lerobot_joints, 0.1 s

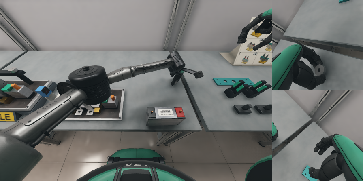R joints 143 84 -113 96 95 -75 2, 496 -439 273, -1 -1 -100, 98 18 -1, 42, tips 15 18 124, 24 76 126, 6 75 125, -10 40 66, -22 39 59. L joints 81 -12 -85 57 52 -56 35, 532 -242 17, 0 1 -100, -76 65 0, 22, tips 15 -25 124, 23 -63 125, 6 -62 125, -10 -40 63, -21 -39 57. Torso joints 241. Base. Head 0 45. Camera 135 0 436, 61 0 -79, 0 -100 0
{"right_j1.pos": 143.4, "right_j2.pos": 83.9, "right_j3.pos": -113.2, "right_j4.pos": 96.2, "right_j5.pos": 95.4, "right_j6.pos": -75.5, "right_j7.pos": 2.3, "right_grip.pos": 44, "right_thumb_x.pos": 14.9, "right_thumb_y.pos": 18.4, "right_thumb_z.pos": 124.0, "right_index_x.pos": 24.1, "right_index_y.pos": 75.5, "right_index_z.pos": 125.5, "right_middle_x.pos": 6.1, "right_middle_y.pos": 75.3, "right_middle_z.pos": 125.4, "right_ring_x.pos": -10.2, "right_ring_y.pos": 40.1, "right_ring_z.pos": 65.8, "right_little_x.pos": -21.7, "right_little_y.pos": 39.4, "right_little_z.pos": 59.4, "left_j1.pos": 81.1, "left_j2.pos": -12.3, "left_j3.pos": -85.3, "left_j4.pos": 56.5, "left_j5.pos": 52.2, "left_j6.pos": -56.4, "left_j7.pos": 34.6, "left_grip.pos": 23, "left_thumb_x.pos": 15.2, "left_thumb_y.pos": -25.2, "left_thumb_z.pos": 124.3, "left_index_x.pos": 23.4, "left_index_y.pos": -62.6, "left_index_z.pos": 125.1, "left_middle_x.pos": 5.9, "left_middle_y.pos": -61.9, "left_middle_z.pos": 125.5, "left_ring_x.pos": -9.7, "left_ring_y.pos": -40.0, "left_ring_z.pos": 63.2, "left_little_x.pos": -20.9, "left_little_y.pos": -39.5, "left_little_z.pos": 56.7, "t1.pos": 241.3, "forward.pos": 0.0, "left.pos": 0.0, "turn_left.pos": 0.0, "pan.pos": 0.1, "tilt.pos": 44.7}

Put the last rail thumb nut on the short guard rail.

{"right_j1.pos": 143.4, "right_j2.pos": 83.9, "right_j3.pos": -113.2, "right_j4.pos": 96.2, "right_j5.pos": 95.4, "right_j6.pos": -75.5, "right_j7.pos": 2.3, "right_grip.pos": 44, "right_thumb_x.pos": 15.1, "right_thumb_y.pos": 18.0, "right_thumb_z.pos": 124.0, "right_index_x.pos": 24.1, "right_index_y.pos": 76.4, "right_index_z.pos": 125.5, "right_middle_x.pos": 6.1, "right_middle_y.pos": 76.0, "right_middle_z.pos": 125.4, "right_ring_x.pos": -10.3, "right_ring_y.pos": 40.1, "right_ring_z.pos": 65.7, "right_little_x.pos": -21.2, "right_little_y.pos": 39.4, "right_little_z.pos": 58.9, "left_j1.pos": 81.2, "left_j2.pos": -12.3, "left_j3.pos": -85.2, "left_j4.pos": 56.5, "left_j5.pos": 52.2, "left_j6.pos": -56.5, "left_j7.pos": 34.6, "left_grip.pos": 8, "left_thumb_x.pos": 16.1, "left_thumb_y.pos": -38.7, "left_thumb_z.pos": 121.5, "left_index_x.pos": 22.5, "left_index_y.pos": -55.6, "left_index_z.pos": 123.3, "left_middle_x.pos": 6.0, "left_middle_y.pos": -54.0, "left_middle_z.pos": 122.5, "left_ring_x.pos": -9.7, "left_ring_y.pos": -40.0, "left_ring_z.pos": 60.2, "left_little_x.pos": -20.9, "left_little_y.pos": -39.5, "left_little_z.pos": 54.7, "t1.pos": 241.3, "forward.pos": 0.0, "left.pos": 0.0, "turn_left.pos": 0.0, "pan.pos": 0.1, "tilt.pos": 44.7}
